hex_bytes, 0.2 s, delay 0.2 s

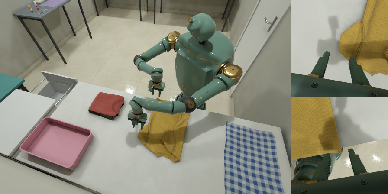R 54 881 733, 1 100 0, -95 1 30, 40. L -78 868 453, -4 99 -15, 95 -1 -31, 44. Base. Camera 964, -3 78 63, 100 3 0

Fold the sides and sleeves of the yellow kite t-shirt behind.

8058038757F98197FF9B081B7FA88680080080098B800800800
